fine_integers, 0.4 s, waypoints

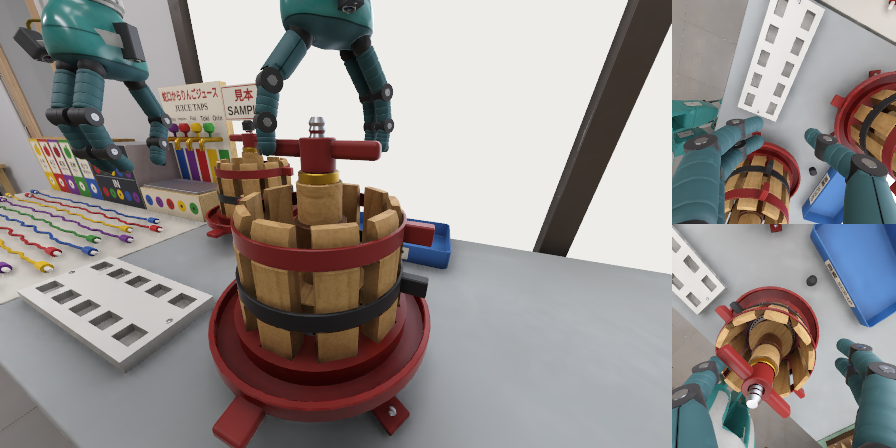R 416 181 239, 0 -1 -100, 87 -49 0, 120, tips 0 -72 144, 12 65 147, -12 65 147. L 321 413 218, 0 -1 -100, 90 44 0, 45, tips 0 31 145, 12 -30 147, -12 -31 147. Base. Head 30 23. Camera 187 45 248, 80 46 -38, 49 -87 0
41603,18132,23947,27085,15798,-86,11973,0,-7153,14382,1152,6519,14691,-1151,6543,14692,32098,41306,21824,16653,26607,-97,4487,0,3143,14506,1151,-3050,14671,-1152,-3059,14662,0,0,0,5152,3934

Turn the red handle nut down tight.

41602,18255,24011,27231,15560,-40,10069,0,-6015,14685,1151,6523,14693,-1151,6542,14696,32213,41381,21763,16657,26612,-115,4489,0,3154,14503,1151,-3061,14664,-1152,-3071,14656,13,8,-1,5163,3933
